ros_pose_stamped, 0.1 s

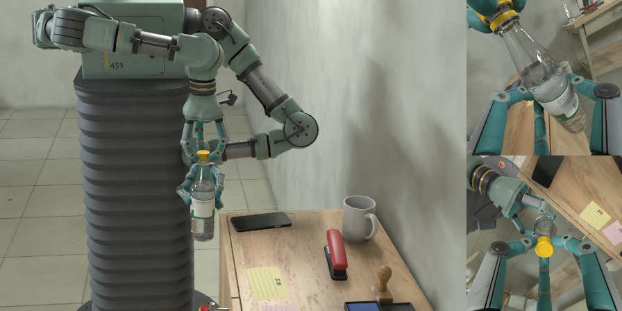R 418 175 240, 0 0 -100, 99 14 0, 26, tips 0 -21 146, 19 10 145, -18 10 145. L 421 189 123, 99 6 -9, 6 -100 1, 42, tips 0 47 147, 7 -18 140, -11 -17 141. Camera 1843 121 815, -92 8 -38, 8 100 1
right_pose: {position: {x: 0.4184, y: 0.1750, z: 0.2397}, orientation: {x: 0.655, y: 0.755, z: -0.001, w: 0.001}}
right_gripper: {position: 0.0264}
right_thumb: {thumb_x: 0.0000, thumb_y: -0.0210, thumb_z: 0.1458}
right_index: {index_x: 0.0192, index_y: 0.0104, index_z: 0.1452}
right_middle: {middle_x: -0.0179, middle_y: 0.0103, middle_z: 0.1451}
left_pose: {position: {x: 0.4210, y: 0.1894, z: 0.1232}, orientation: {x: -0.738, y: -0.026, z: -0.674, w: 0.020}}
left_gripper: {position: 0.0419}
left_thumb: {thumb_x: 0.0000, thumb_y: 0.0473, thumb_z: 0.1469}
left_index: {index_x: 0.0074, index_y: -0.0176, index_z: 0.1400}
left_middle: {middle_x: -0.0108, middle_y: -0.0175, middle_z: 0.1412}

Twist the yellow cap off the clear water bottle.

right_pose: {position: {x: 0.4184, y: 0.1744, z: 0.2403}, orientation: {x: 0.491, y: 0.871, z: -0.002, w: 0.001}}
right_gripper: {position: 0.0110}
right_thumb: {thumb_x: 0.0000, thumb_y: -0.0137, thumb_z: 0.1427}
right_index: {index_x: 0.0106, index_y: 0.0030, index_z: 0.1404}
right_middle: {middle_x: -0.0088, middle_y: 0.0069, middle_z: 0.1413}
left_pose: {position: {x: 0.4210, y: 0.1893, z: 0.1233}, orientation: {x: -0.738, y: -0.024, z: -0.674, w: 0.021}}
left_gripper: {position: 0.0267}
left_thumb: {thumb_x: 0.0000, thumb_y: 0.0221, thumb_z: 0.1417}
left_index: {index_x: 0.0055, index_y: -0.0006, index_z: 0.1350}
left_middle: {middle_x: -0.0068, middle_y: -0.0074, middle_z: 0.1381}
